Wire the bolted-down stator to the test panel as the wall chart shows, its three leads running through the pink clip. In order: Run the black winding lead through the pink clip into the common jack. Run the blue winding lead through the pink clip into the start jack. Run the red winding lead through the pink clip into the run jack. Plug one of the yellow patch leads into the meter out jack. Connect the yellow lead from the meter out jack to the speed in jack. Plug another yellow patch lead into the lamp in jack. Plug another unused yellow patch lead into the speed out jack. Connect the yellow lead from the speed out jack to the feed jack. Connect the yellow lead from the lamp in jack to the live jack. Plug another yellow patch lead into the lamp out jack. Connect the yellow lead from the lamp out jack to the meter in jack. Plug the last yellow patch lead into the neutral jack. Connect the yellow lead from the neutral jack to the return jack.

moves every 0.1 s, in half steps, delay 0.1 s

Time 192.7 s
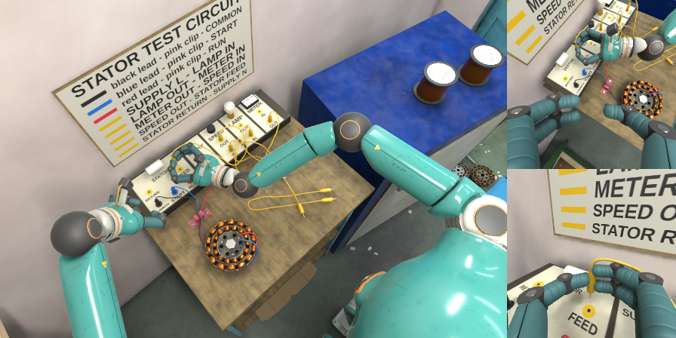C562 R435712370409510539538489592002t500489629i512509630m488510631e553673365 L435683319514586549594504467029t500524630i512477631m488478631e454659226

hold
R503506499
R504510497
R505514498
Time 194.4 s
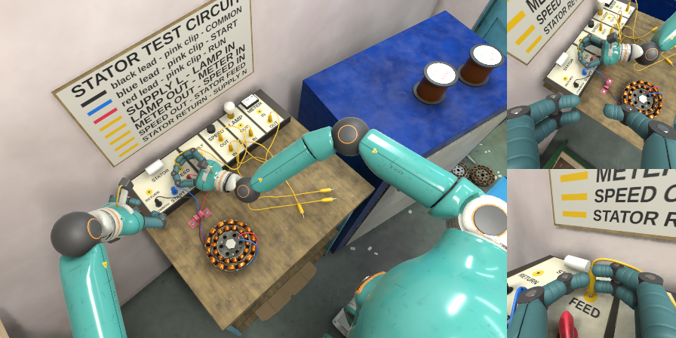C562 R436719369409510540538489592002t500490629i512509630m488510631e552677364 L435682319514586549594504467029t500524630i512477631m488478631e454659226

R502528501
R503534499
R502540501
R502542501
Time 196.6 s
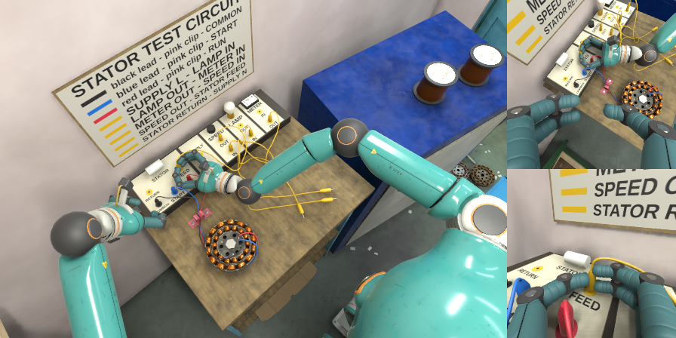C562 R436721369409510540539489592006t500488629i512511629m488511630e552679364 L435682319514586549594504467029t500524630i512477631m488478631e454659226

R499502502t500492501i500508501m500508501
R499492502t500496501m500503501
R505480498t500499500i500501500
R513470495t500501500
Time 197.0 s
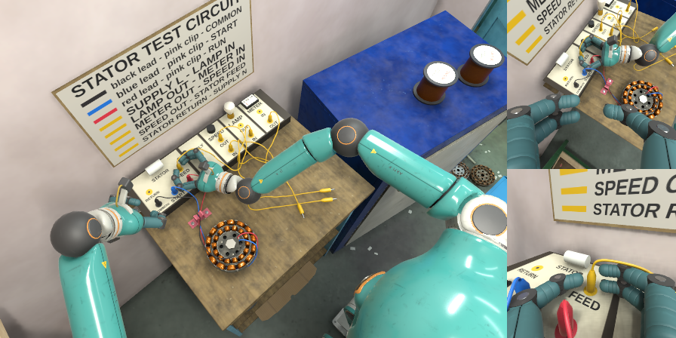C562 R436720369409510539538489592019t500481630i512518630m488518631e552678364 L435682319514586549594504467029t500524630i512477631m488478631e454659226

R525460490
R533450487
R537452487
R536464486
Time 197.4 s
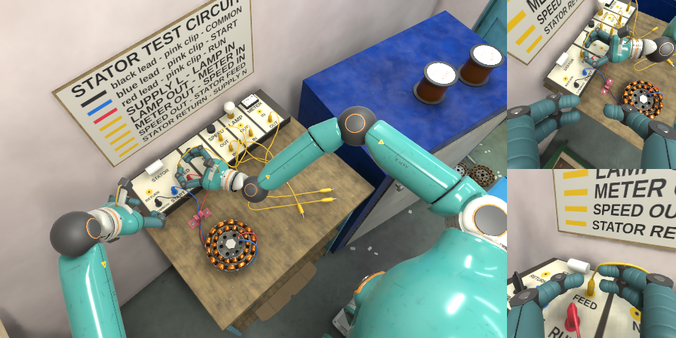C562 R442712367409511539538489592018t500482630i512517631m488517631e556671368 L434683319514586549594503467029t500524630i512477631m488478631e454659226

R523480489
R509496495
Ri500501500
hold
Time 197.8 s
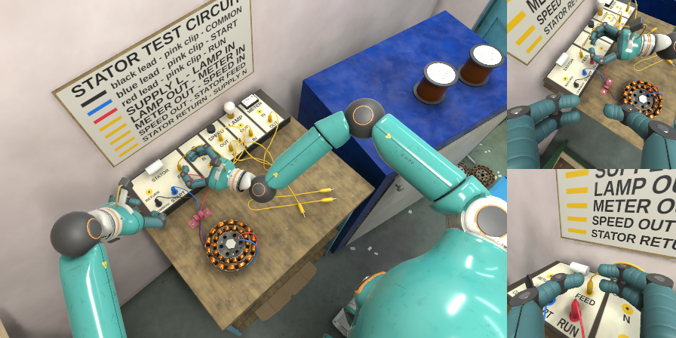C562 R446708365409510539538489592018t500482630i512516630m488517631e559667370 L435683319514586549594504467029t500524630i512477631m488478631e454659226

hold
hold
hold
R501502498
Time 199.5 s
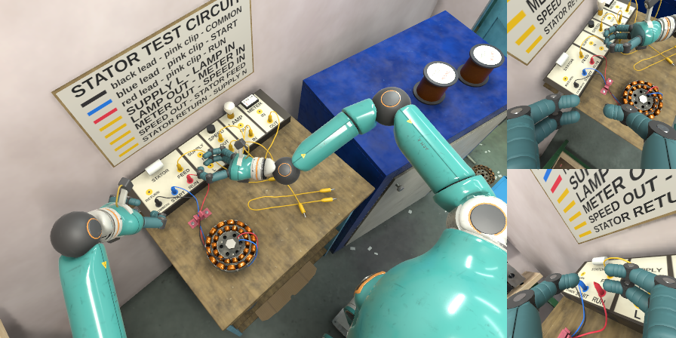C562 R459705361401512512516549586030t500476630i512524631m488522631e580673384 L435683319514586549594504467029t500524630i512477631m488478631e454659226

R573496482450474494500
R576498481450474489500
R578498480451474486500
R581498479454474480500
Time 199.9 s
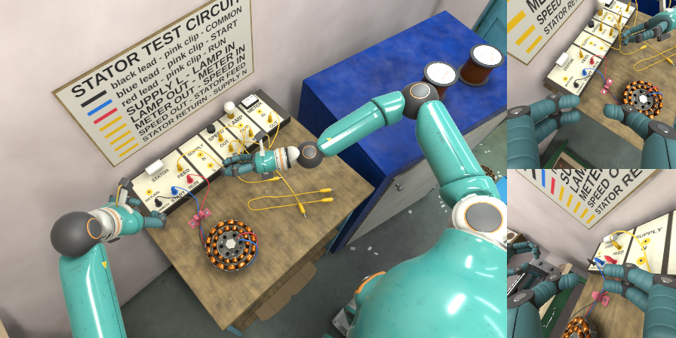C562 R474704357402517488505577564029t500476630i512523630m488522631e599676390 L435683319514586549594504467029t500524630i512477631m488478631e454659226

R584498478457474475500
R582500477458476471500
R581500479462476464500
R577502479468476460500
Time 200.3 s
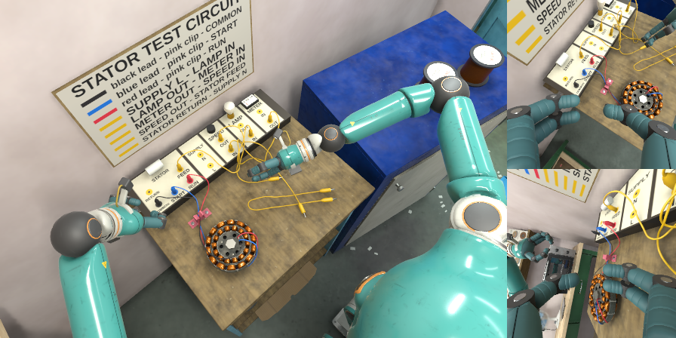C562 R493704351410525463511592536029t500476630i512523630m488522631e615671391 L435683319514586549594504467029t500524630i512477631m488478631e454659226

R569502482477480456500
R561506483484482450500
R553508486490486446500
R546514487498488444500
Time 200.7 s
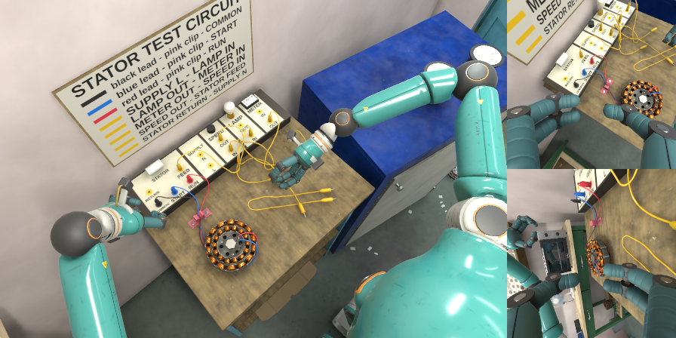C562 R509705346429543445537590522029t500476630i512522630m488522631e620655388 L435682319514586549594504467029t500524630i512477631m488478631e454659226

R539516488510492443500
R531518491516496443500
R524518492521500446500e447446477
R520522490526502450500e443462480
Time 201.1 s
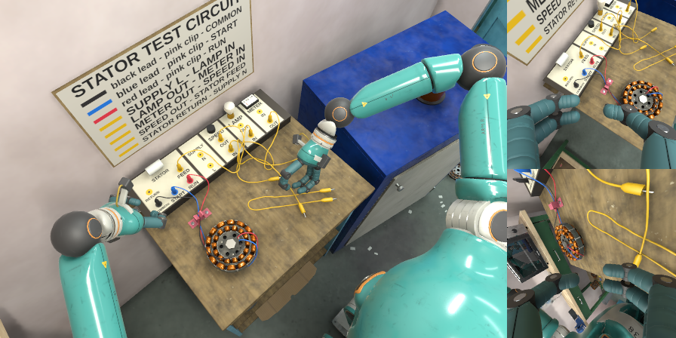C562 R519709344456570444570566528029t500476630i512522630m488522631e614641383 L435683319514586549594504467029t500524630i512477631m488478631e454659226

R516526490531504453500e439470480
R512528493535508455500e431476478
R508530493539510461500e428478474
R506534492541512466500e423482470
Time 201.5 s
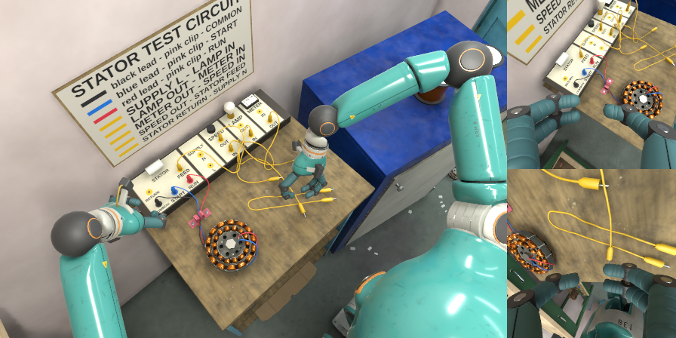C562 R523715342483591463589530535029t500476630i512522630m488522631e601634379 L435683319514586549594503467029t500524630i512477631m488478631e454659226

R505538494534510474500e431492473
R502538496527508482500e441494476
R501532498516506490500
R501524498
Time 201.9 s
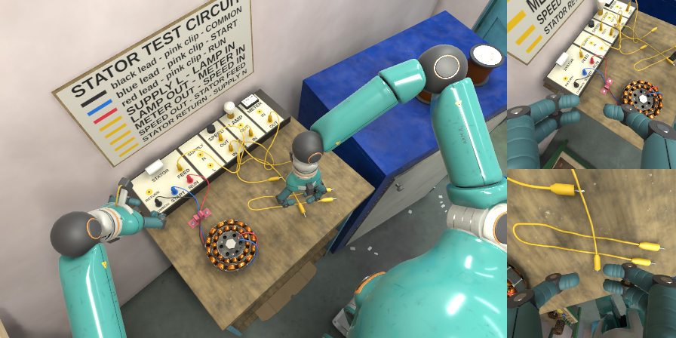C562 R525723342501599489595503533029t500476630i512522630m488522631e586631373 L435682319514586549594504467029t500524630i512477631m488478631e454659226

R501512498501500498500
hold
R500500500
hold
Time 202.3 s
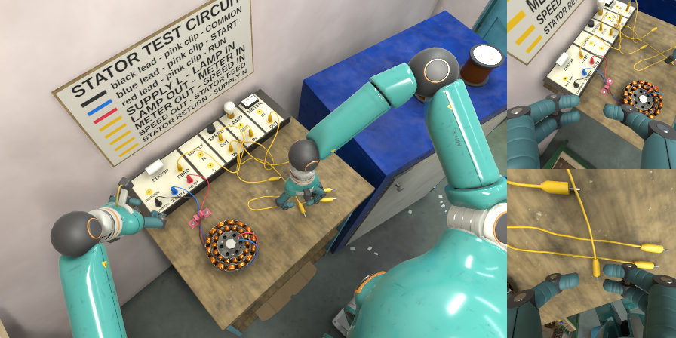C562 R525727342503600492595500532029t500476630i512522630m488522631e583632372 L435683319514586549594504467029t500524630i512477631m488478631e454659226

hold
hold
hold
R500498500
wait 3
R504510502500498500500t500504500i500495500m500495500
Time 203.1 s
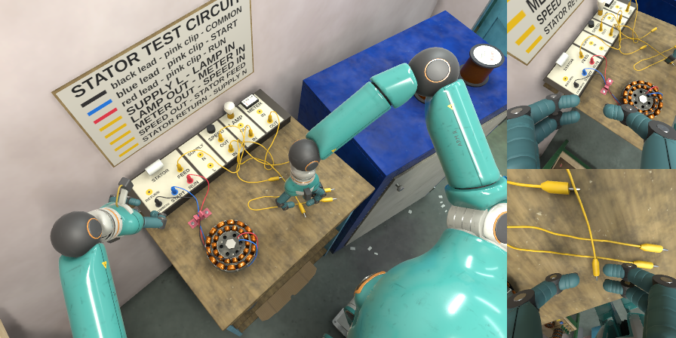C562 R525726342503600491595500532029t500476630i512522630m488522631e583632372 L435683319514586549594504467029t500524630i512477631m488478631e454659226

R506518501500496500500
R508526502500496500500t500504500i500495500
R506526501500496500500t500503500
R504524500500496500500t500503498i500497499m500496498
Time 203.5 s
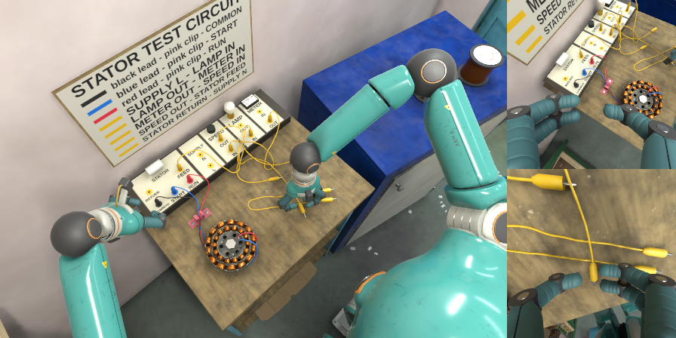C562 R526731342503600491594500534021t500480630i512518630m488518631e583633373 L435683319514586549594504467029t500524630i512477631m488478631e454659226

R502518501t500501500i500499500m500499500
R500512500t500503498i500496499m500496499
R500510500t500500501i500501501m500501501
hold
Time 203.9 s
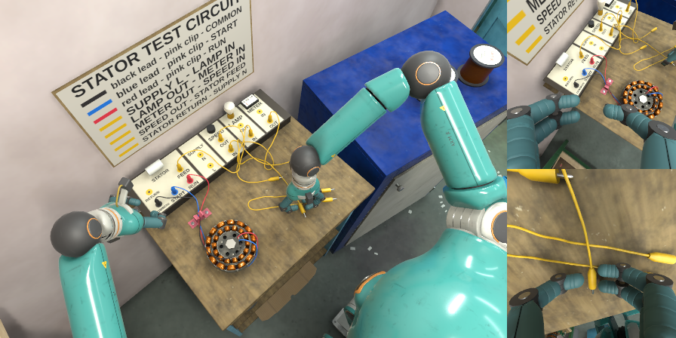C562 R526734342503600492594500535015t500482629i512515630m488515630e582635373 L435683319514586549594504467029t500524630i512477631m488478631e454659226

hold
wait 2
Ri500503501
Rt500505500i500496501m500495500
hold
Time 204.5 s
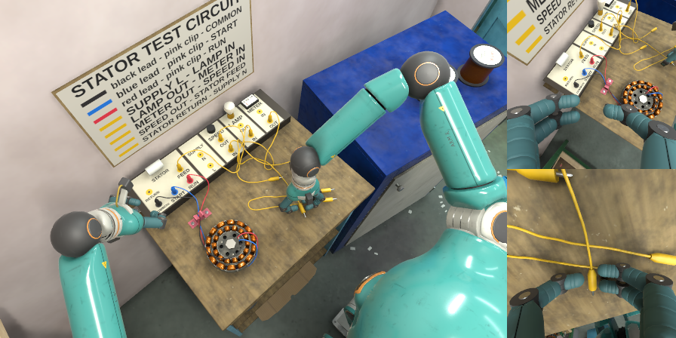C562 R526735342503600492594500535017t500482630i512516630m488516631e581636373 L435683319514586549594504467029t500524630i512477631m488478631e454659226

Rt500505500m500495500
Rt500504500i500495500m500495500
Rt500504500i500495500m500495500
Rt500498500i500495500m500500499
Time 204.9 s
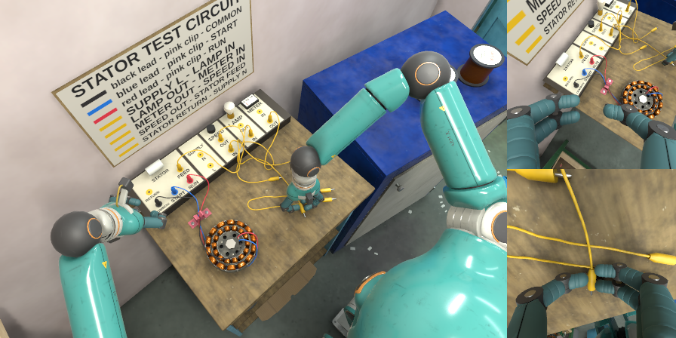C562 R526734342503600492594500535006t500488630i512511631m488511631e581635373 L435683319514586549594504467029t500524630i512477631m488478631e454659226

Rt500500499i500499500m500499499
Rt500504497i500497498m500496497
R498500499m500496499
R500494500t500504498m500496499
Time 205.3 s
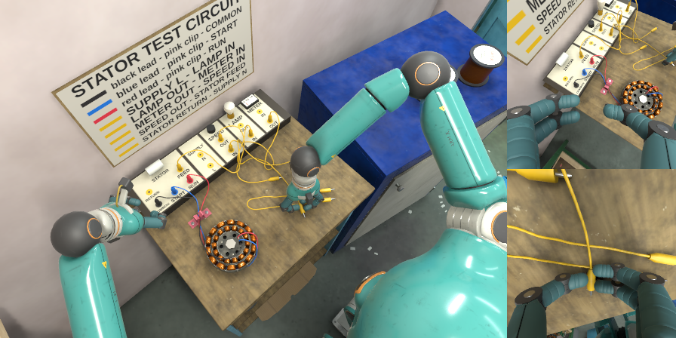C562 R526734342503600492594500535005t500488629i512510630m488510630e581635373 L435683319514586549594504467029t500524630i512477631m488478631e454659226

R500482500
R500470500t500504498m500496498
R500464500i500497498m500495497
R500468500t500505497i500496498
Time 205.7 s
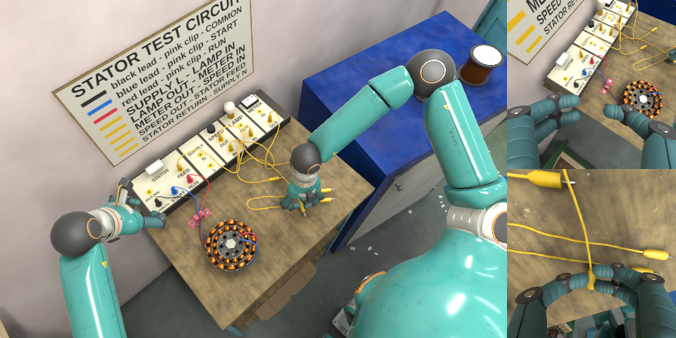C562 R526730342503600492594500535005t500488629i512509630m488510631e583634373 L435683319514586549594504467029t500524630i512477631m488478631e454659226

R500480500
Rt500506496i500496498m500494497
hold
Rt500507496i500495498m500493497
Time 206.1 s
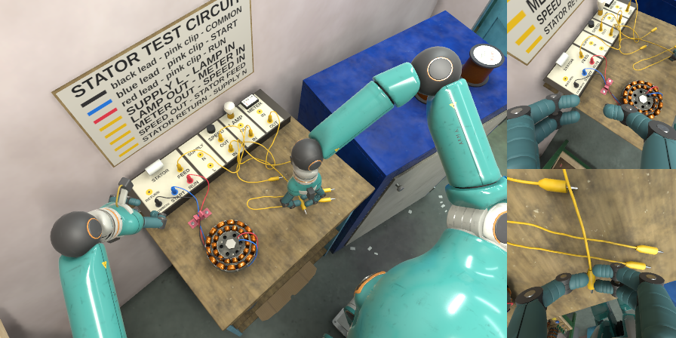C562 R526726342503600492594500535004t500488629i512509630m488510631e585632373 L435683319514586549594504467029t500524630i512477631m488478631e454659226

hold
R500502491498500499500t500508495i500494497m500492496
R500506478495500497500t500509495i500493496m500491495
R500512462490500497500e483504494
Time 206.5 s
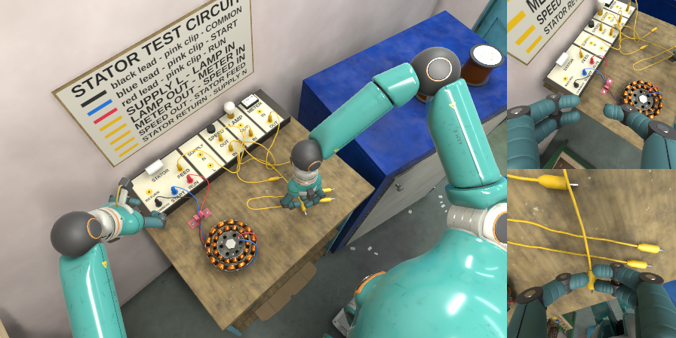C562 R526727341503599490594500535004t500488629i512509631m488510631e585632373 L435683319514586549594504467029t500524630i512477631m488478631e454659226

R502518450487500496500t500510494
R502520450487500496500
R502520463491500496500t500511493i500492495m500490494
R500518476
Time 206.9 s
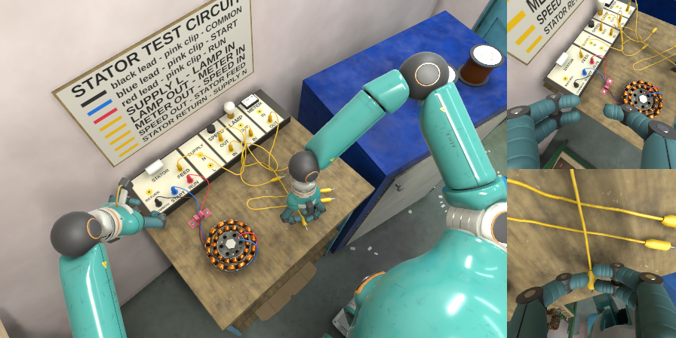C562 R527730331506598482594500535004t500488630i512509631m488510631e580635372 L435683319514586549594504467029t500524630i512477631m488478631e454659226

R501514485t500512492i500491494m500489493
R502508492
R499504497
Rt500514491i500490494m500488493
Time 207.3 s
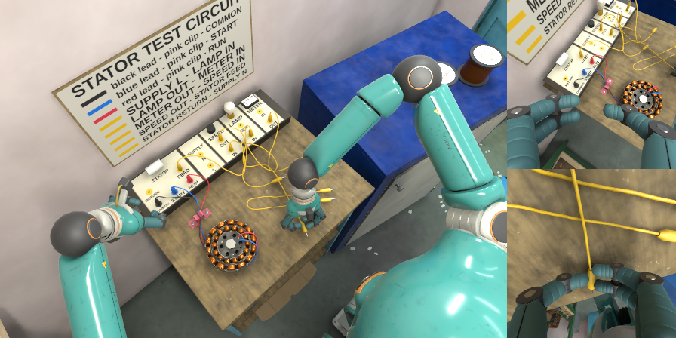C562 R527733328507598481594500535004t500488630i512509631m488510631e577636371 L435682319514586549594504467029t500524630i512477631m488478631e454659226

R500500500
Rt500514490i500489493m500487492
Rt500507495i500494496m500493496
Rt500499500i500499500m500499500
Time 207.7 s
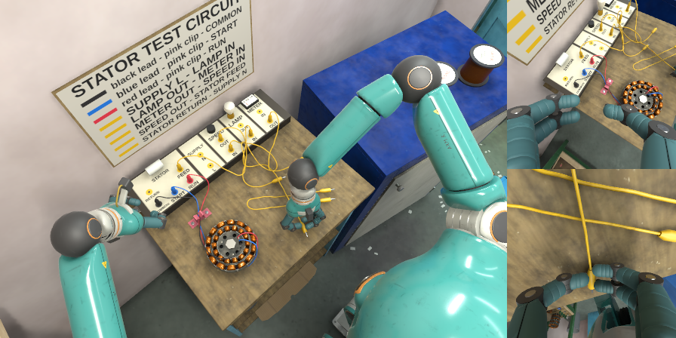C562 R527733328507598481594500535004t500488630i512509631m488510631e577636371 L435683319514586549594504467029t500524630i512477631m488478631e454659226

Rt500498500i500502500m500501500
Rt500497500i500503500m500503500
Rt500496500i500505500m500505500
Rt500495500i500507500m500507500
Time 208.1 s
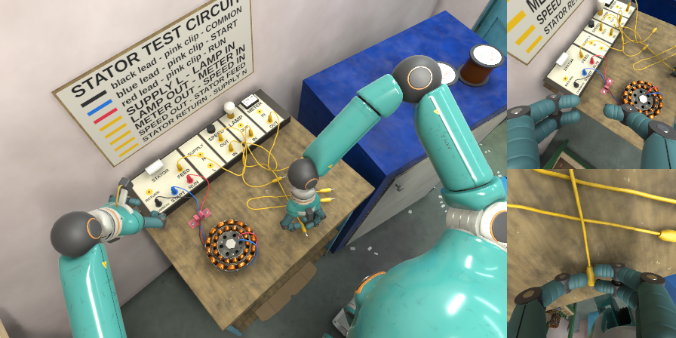C562 R527733328507598481594500535008t500486630i512511631m488511631e577636371 L435683319514586549594504467029t500524630i512477631m488478631e454659226

hold
Rm500503499
hold
hold
hold
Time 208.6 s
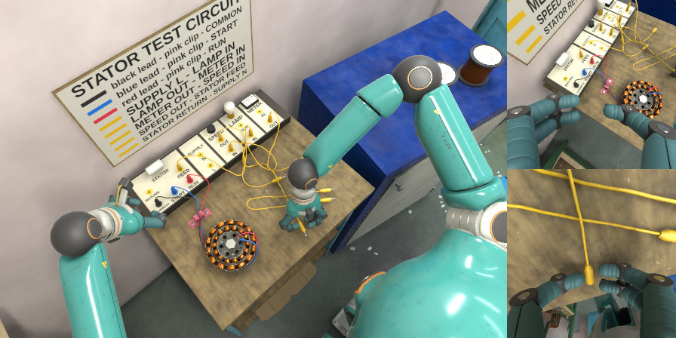C562 R527733328507598481594500535018t500482630i512517631m488517631e577636371 L435683319514586549594504467029t500524630i512477631m488478631e454659226

hold
R500504500505500503500
R498506499511502505500
R499506497513502506500
R501506498512500503500
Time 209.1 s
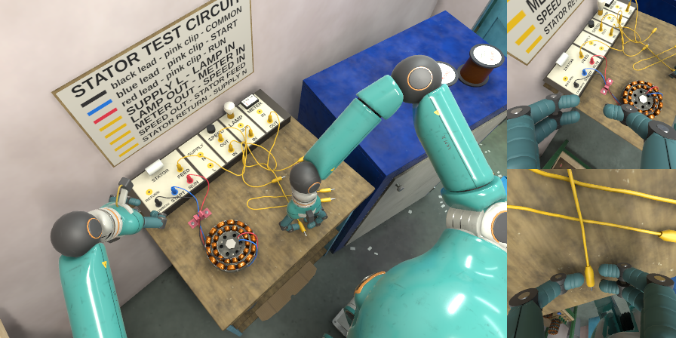C562 R527734328504599486594501535018t500482630i512517631m488517631e576635370 L435683319514586549594504467029t500524630i512477631m488478631e454659226

R501506498510500503500
hold
hold
hold
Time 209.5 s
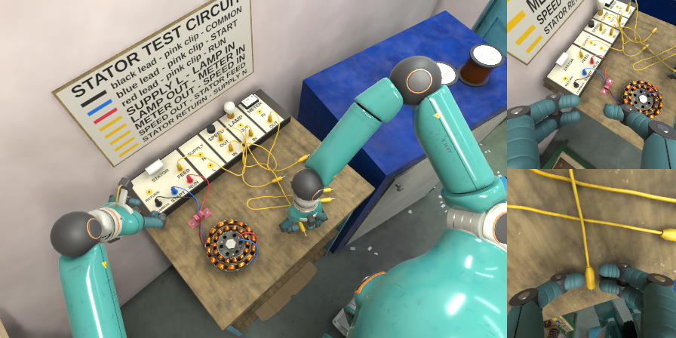C562 R526735328503600492594500534018t500482630i512517631m488517631e574632367 L435683319514586549594504467029t500524630i512477631m488478631e454659226

R496496503500494500500
R494494504500490500500
R494500504500492500500
R494506504
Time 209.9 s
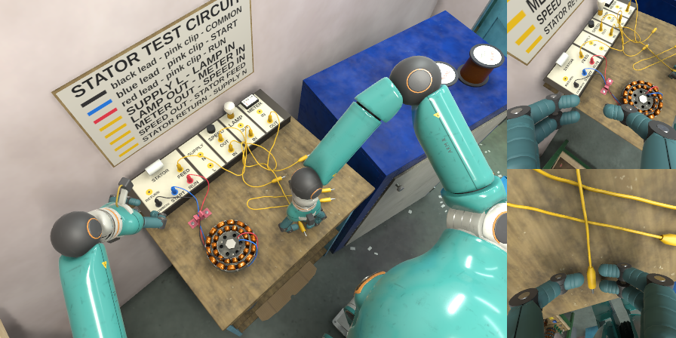C562 R526734328503600492592500539018t500482630i512517631m488517631e574633367 L435683319514586549594504467029t500524630i512477631m488478631e454659226

hold
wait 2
Rt500506500i500495500m500495500
hold
Rt500506500i500495500m500495500
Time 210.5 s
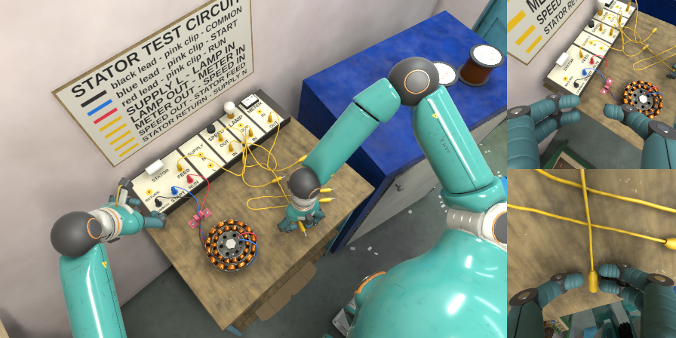C562 R525735329503600492592500539016t500483630i512516631m488516631e574633367 L435683319514586549594504467029t500524630i512477631m488478631e454659226

Rt500504500i500495500m500495500
Rt500503500i500495500m500495500
Rt500498500i500499500m500499500
Rt500505495i500495496m500495496
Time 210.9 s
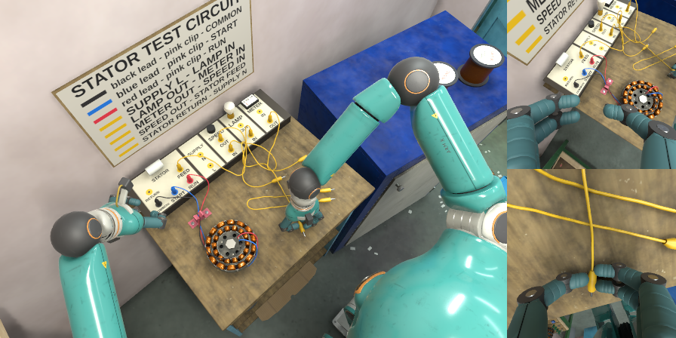C562 R525735329503600492592500539006t500488630i512511631m488511631e574633367 L435683319514586549594504467029t500524630i512477631m488478631e454659226

Rt500514489i500488492m500487492
Rt500520486i500484490m500483490
Rm500484491
R500498500
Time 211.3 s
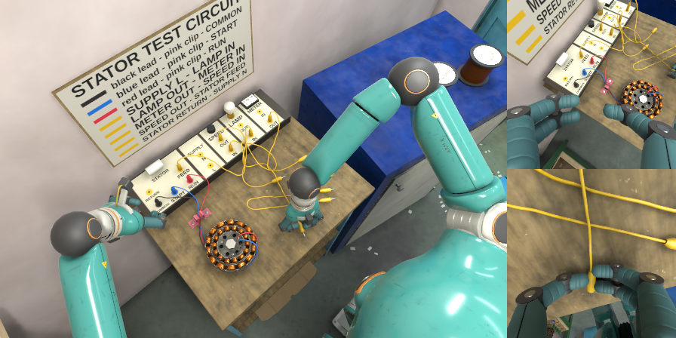C562 R525735329503600492592500539003t500489629i512508629m488510630e574633367 L435683319514586549594504467029t500524630i512477631m488478631e454659226

R499492502i500485491
R499482502m500483490
R500470500
R499464497
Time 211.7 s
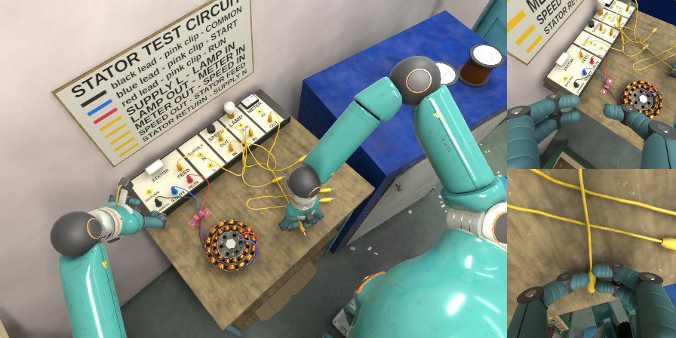C562 R525733329503600492592500539003t500489629i512508630m488511630e575632367 L435683319514586549594504467029t500524630i512477631m488478631e454659226

R500468500e512482494
R500480500
R500492500
hold
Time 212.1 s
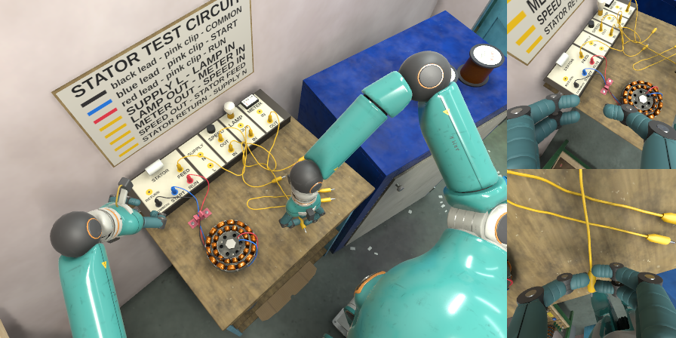C562 R525726329503600492592500539003t500489629i512508630m488511630e577629367 L435682319514586549594504467029t500524630i512477631m488478631e455659226

hold
hold
hold
hold
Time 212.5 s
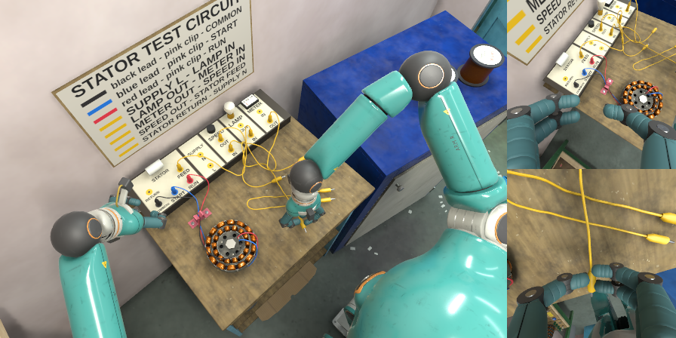C562 R525726329503600492592500539003t500489629i512508630m488511630e577629367 L435683319514586549594504467029t500524630i512477631m488478631e454659226

hold
hold
hold
hold
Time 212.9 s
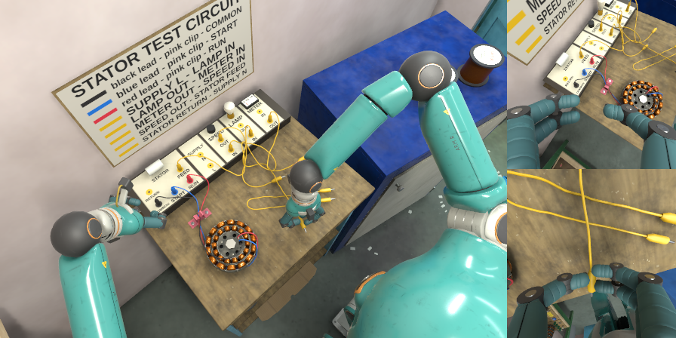C562 R525726329503600492592500539003t500489629i512508630m488511630e577629367 L435683319514586549594504467029t500524630i512477631m488478631e454659226

hold
hold
hold
hold
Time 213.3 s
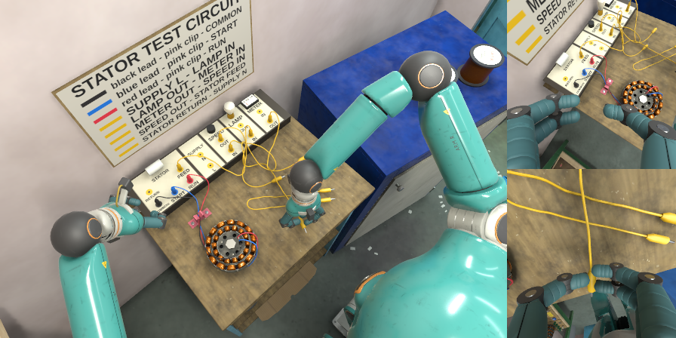C562 R525726329503600492592500539003t500489629i512508630m488511630e577629367 L435683319514586549594504467029t500524630i512477631m488478631e454659226

hold
R497490501495498506500
R495476502489496515500
R488462506481494526500
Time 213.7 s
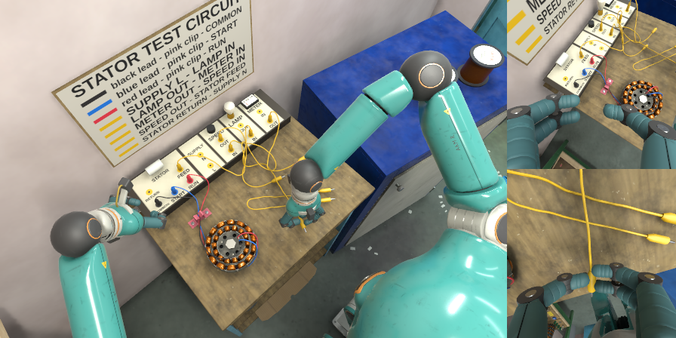C562 R525726329501600490592503540003t500489629i512508630m488511630e579629368 L435683319514586549594504467029t500524630i512477631m488478631e455659226

R483452507475492539500
R472452513471490546500
R461458517472490549500
R450466521474492550500
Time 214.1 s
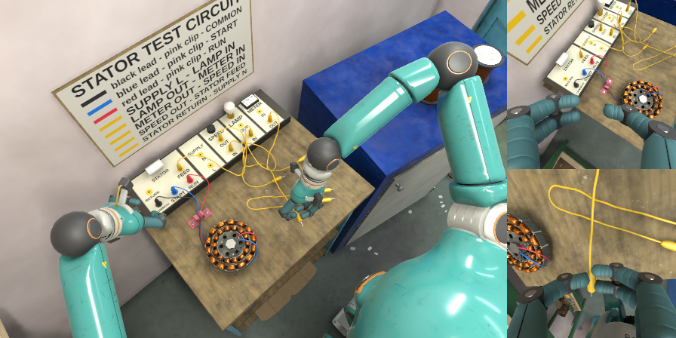C562 R520716330477593473584533542003t500489629i512508630m488511630e595633377 L435682319514586549594504467029t500524630i512477631m488478631e454659226

R444474524477494553500
R434482531482496556500e534554527
R430488535488500557500e516560523
R425494537495504557500e503564521
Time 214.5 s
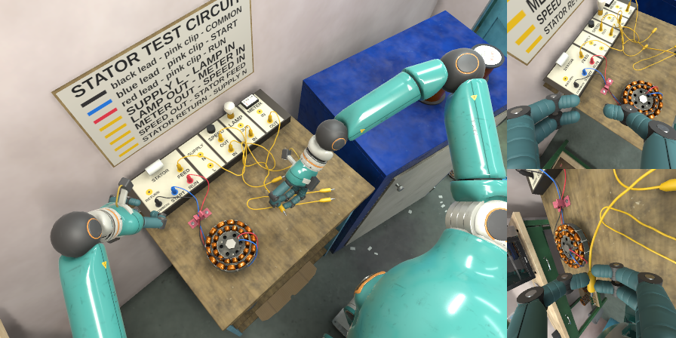C562 R507710335446572456562569538003t500489629i512508630m488510630e606645385 L435683319514586549594504467029t500524630i512477631m488478631e454659226

R423500541501508558500
R422502543508512557500
R422502543514514553500
R423506541521518550500
